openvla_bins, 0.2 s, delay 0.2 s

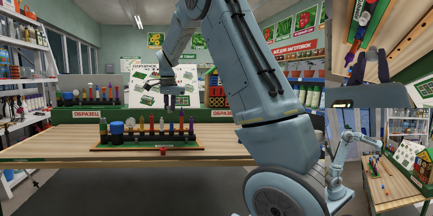R 21 -6 714, 1 98 18, -67 -13 73, 25. Base. Camera 288, 0 -98 -18

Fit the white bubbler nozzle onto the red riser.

109 128 116 128 125 127 55 128 128 128
